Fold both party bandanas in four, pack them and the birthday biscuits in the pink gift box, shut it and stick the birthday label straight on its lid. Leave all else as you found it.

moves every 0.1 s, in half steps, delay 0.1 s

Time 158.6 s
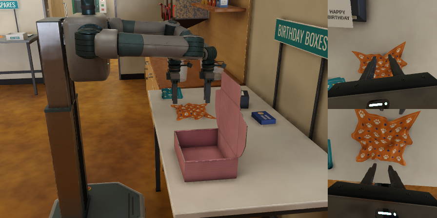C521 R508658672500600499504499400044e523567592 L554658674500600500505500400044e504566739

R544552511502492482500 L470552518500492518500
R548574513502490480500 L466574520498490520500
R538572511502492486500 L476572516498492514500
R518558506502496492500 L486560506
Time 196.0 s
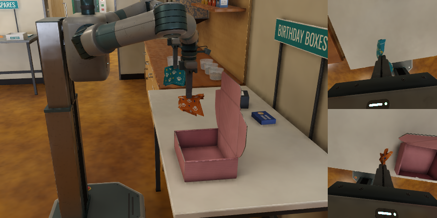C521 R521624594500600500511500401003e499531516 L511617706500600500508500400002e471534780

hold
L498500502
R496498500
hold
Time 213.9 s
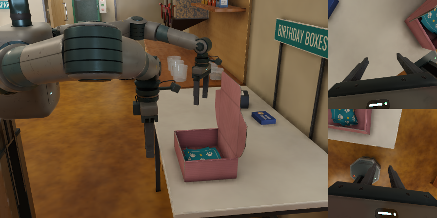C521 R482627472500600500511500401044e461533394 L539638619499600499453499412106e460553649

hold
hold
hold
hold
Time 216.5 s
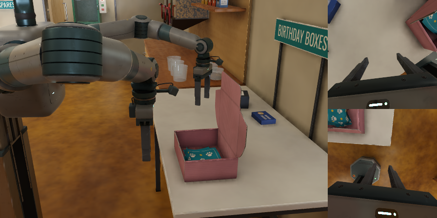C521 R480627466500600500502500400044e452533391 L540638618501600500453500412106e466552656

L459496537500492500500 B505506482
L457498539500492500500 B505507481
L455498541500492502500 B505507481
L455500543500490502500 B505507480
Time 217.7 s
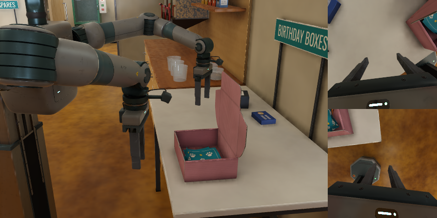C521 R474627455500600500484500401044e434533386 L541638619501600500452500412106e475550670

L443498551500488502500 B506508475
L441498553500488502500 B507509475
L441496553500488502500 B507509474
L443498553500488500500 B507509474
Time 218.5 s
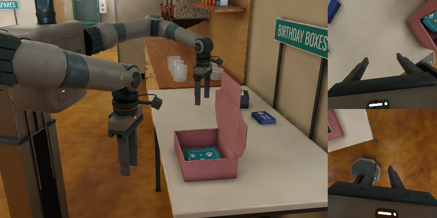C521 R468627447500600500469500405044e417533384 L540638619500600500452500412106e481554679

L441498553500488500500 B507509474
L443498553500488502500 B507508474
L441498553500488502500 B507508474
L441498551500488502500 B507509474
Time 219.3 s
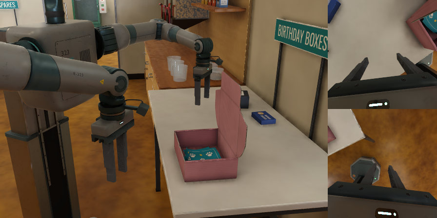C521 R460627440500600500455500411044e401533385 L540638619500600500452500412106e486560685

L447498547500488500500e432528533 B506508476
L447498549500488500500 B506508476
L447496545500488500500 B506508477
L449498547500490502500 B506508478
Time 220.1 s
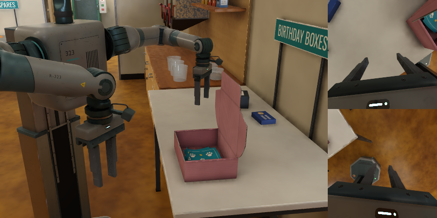C521 R453627434500600500444500417044e387533388 L540638620500600499453500412106e488567688

L457498539502492500500 B505506482
L459498537500492500500 B505506483
L463498535500492500500 B504506483
L464498533500492500500 B504505484
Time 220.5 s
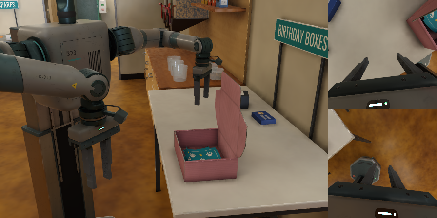C521 R450627432500600500440500420044e382533390 L540638620500600500453500412106e488571688

L464498531500492500500e452514515 B504505485
L466498528500494500500 B504505487
L468498526500494500500 B503504487
L472498524500494500500 B503504488
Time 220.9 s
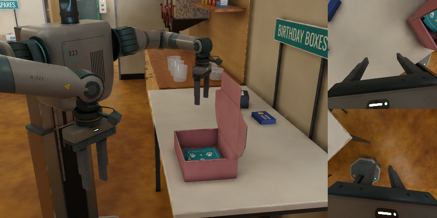C521 R447627431500600500436500423044e376533391 L540638620500600500453500412106e487574688

L474498522500494500500 B503504489
L476498520 B503503491
L480498518500496500500e476506504 B502503492
L480498516e478510502 B502502493
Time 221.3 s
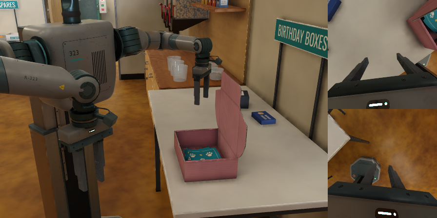C521 R445627430500600500434500425044e374533392 L540638620500600499453500412106e487574688

L484498514500496500500 B501502493
L486498512 B501502495
L488498508 B501502496
L490498506 B501501497
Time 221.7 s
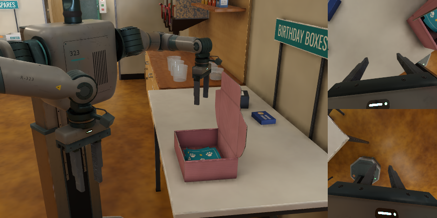C521 R444627429500600500432500426044e372533393 L539638621500600500453500412106e486576688

hold
hold
L496498502500498500500
hold
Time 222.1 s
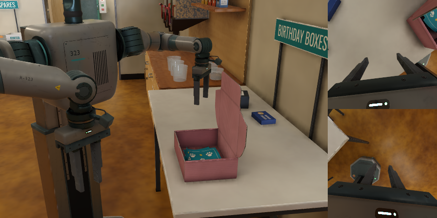C521 R444627429500600500432500427044e372533393 L539638621500600500453500412106e486575688

hold
L498498500
hold
hold
L540504511500512500500
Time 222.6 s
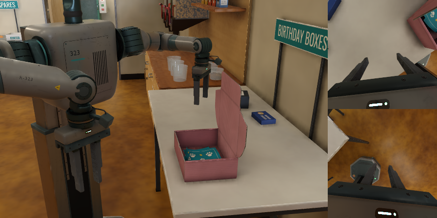C521 R444627429500600500432500427044e372533393 L539638621500600500454500411106e486575688

L582512521500526500500e548490487
L614518528500536500500e566488481
L622520530500538500500e572486477
L624518530500538498500e572484475
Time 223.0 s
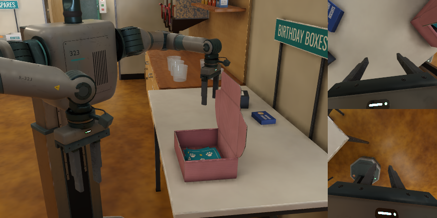C521 R444627429500600500432500427044e372533393 L553640624499600499441499419106e492574686

L622518530500538498500e574486471
L620516530500538496500e576484467
L620516530502538496500e575480465
L622518530502538496500e583478457
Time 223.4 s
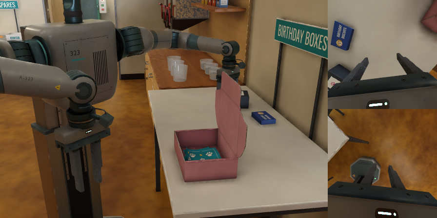C521 R444627429500600500432500427044e372533393 L575644629499600499424498435106e505571681

L624518528502538498500e583474453
L622518530502538498500e585472447
L622516528500538498500e589470439
L622516530500538498500e591470429
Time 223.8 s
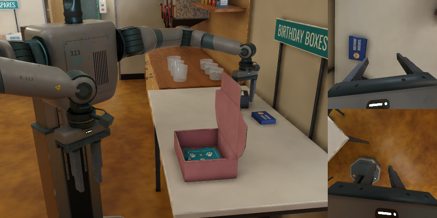C521 R444627429500600500432500427044e371533393 L596648635499600499411499454106e519567673

L622516530500538496500
L620516530502536496500
L614514528502536496500
L582508519502526496500
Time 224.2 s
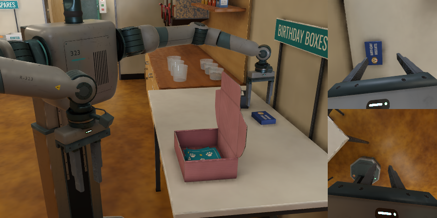C521 R444627429500600500432500427044e371533393 L618651640499600499403499475106e535562660

L544502509
hold
hold
hold
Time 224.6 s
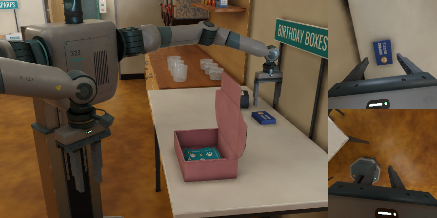C521 R444627429500600500432500427044e371533393 L626652642500600500401500483106e544560650

hold
hold
hold
L496496498
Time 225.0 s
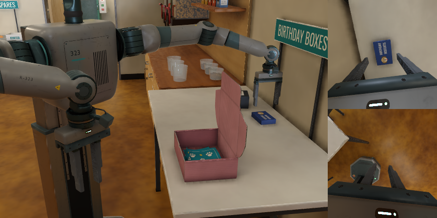C521 R444627429500600500432500427044e371533393 L626652642500600500401500483106e544560650

hold
hold
hold
L494528500
L492560500
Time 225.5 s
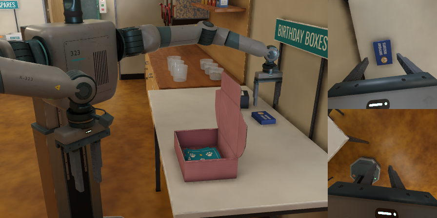C521 R444627429500600500432500427044e371533393 L626652641500600500401500483106e544560650

L490580500
L494576500500500500497
L496564500
L496554500500500500497
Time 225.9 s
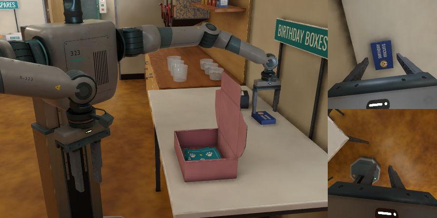C521 R444627429500600500432500427044e371533393 L625664641500600500401500483103e547563647

L496534500
L496518500500500500497
hold
L498500498500500500497
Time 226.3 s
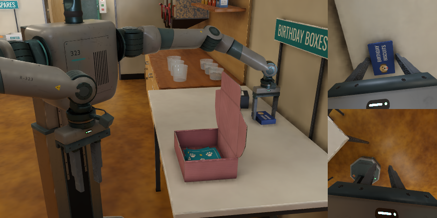C521 R444627429500600500432500427044e371533393 L625672641500600500401500483097e549566643

hold
L498498498500500500497
hold
L496496500500500498497
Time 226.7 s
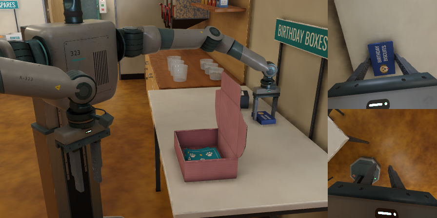C521 R444627429500600500432500427044e371533393 L625673641499600500401499483091e549566642

hold
L496496502500500500497
L498496500500500500500
L498498500500500500497
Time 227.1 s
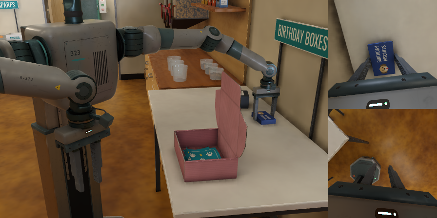C521 R444627429500600500432500427044e371533393 L625672641500600500401500483085e549566643

hold
L496496500500500500497
hold
L498488500500500500497
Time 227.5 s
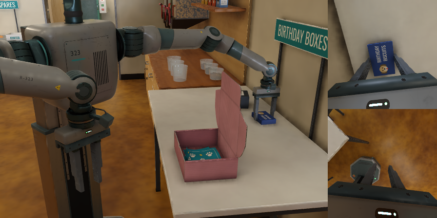C521 R444627429500600500432500427044e371533393 L625673641500600500401500483080e549566643

L498456498
L496420498
L494392498
L486384498500496500500
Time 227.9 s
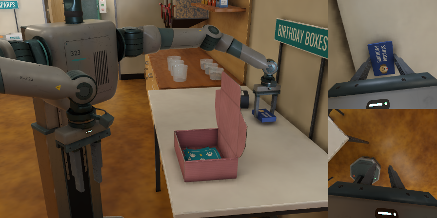C521 R444627429500600500432500427044e371533393 L625667641500600500401500483078e547564646

L466390493500490500500
L440406485500482500500
L410432477500474500500
L386456472500466500500
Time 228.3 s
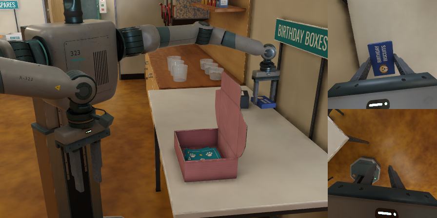C521 R444627429500600500432500427044e371533393 L620648640500600500402500478078e539561657

L371474466500462500500
L367482464500462502500
L367486462498462502500e419524557
L367488464498462502500e423528549
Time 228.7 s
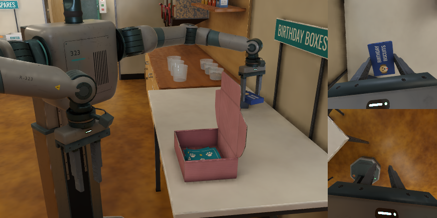C521 R444627429500600500432500427044e371533393 L598642634501600501410501456078e519565673

L365488464498460502500
L365488464498460502500
L365488462498460502500
L363488462498462504500e436512529
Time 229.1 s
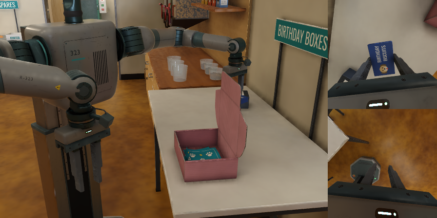C521 R444627429500600500432500427044e372533393 L578640629502600501422502438078e509568680

L365488462498462504500e436516527
L371490466498464504500e440516523
L410492475498474502500
L452496487
